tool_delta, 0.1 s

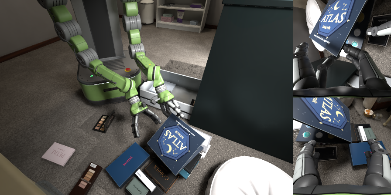R -7 618 435, 43 65 -63, -77 -10 -63, 126, tips 18 -74 147, 18 74 147, -18 74 147, -18 -74 147. L 132 576 474, 40 71 -58, -48 71 52, 72, tips 20 -1 143, 18 -89 139, -18 -14 149, -18 19 147. Camera 783, -1 67 74, 100 2 0

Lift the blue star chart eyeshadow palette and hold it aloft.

R517479522502509498500t500500500i500500500m500500500r500499499 L500500500500500500509t504511497i500500500m500500500r500500500
